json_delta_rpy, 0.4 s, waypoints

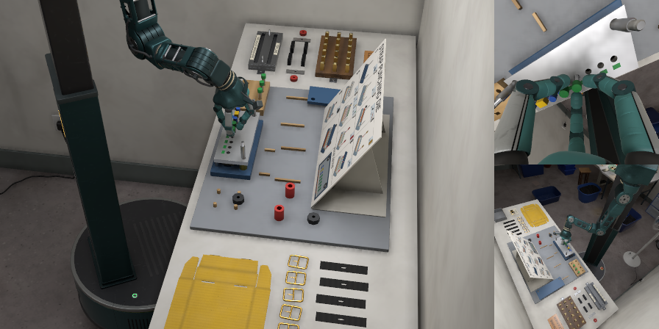R 261 -283 101, 0 0 -100, -100 -2 0, 22, tips 0 -20 152, 16 9 152, -16 9 152. Base. Camera -193 -1729 1358, 24 70 -68, 94 -34 -2

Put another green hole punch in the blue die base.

{"arm": {"position": {"x": 10.3, "y": 22.5, "z": 32.7}, "thumb": {"thumb_x": 0.0, "thumb_y": -0.3, "thumb_z": 0.1}, "index": {"index_x": 0.0, "index_y": -0.2, "index_z": -0.1}, "middle": {"middle_x": -0.3, "middle_y": -0.5, "middle_z": -0.1}}, "base": {"forward": -0.3, "left": 0.0, "turn_left": 0.0}}
